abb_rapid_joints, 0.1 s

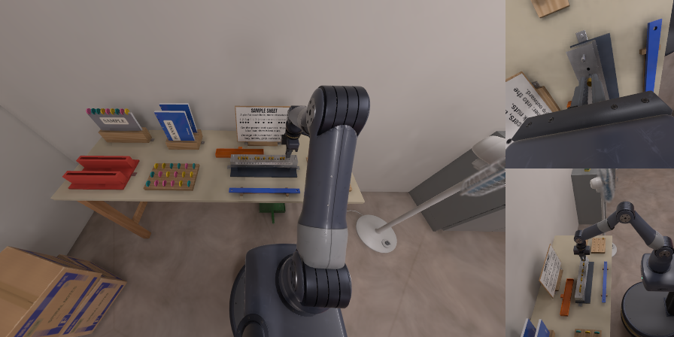R joints 2 48 72 0 60 -92, 586 -22 109, 0 0 -100, -100 1 0, 10. Torso joints 505. Base. Head 0 52. Camera 17 153 723, 61 0 -79, 0 -100 0
MoveAbsJ [2.5,47.7,72.3,0.0,59.9,-91.9], vmax, fine, tool0;
g_MoveTo 10.2;
Set_torso [504.7];
Set_base [0.0,0.0,0.0];
Set_head [-0.1,52.0];

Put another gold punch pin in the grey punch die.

MoveAbsJ [2.5,48.1,72.5,0.1,59.4,-91.9], vmax, fine, tool0;
g_MoveTo 0.2;
Set_head [-0.2,52.0];
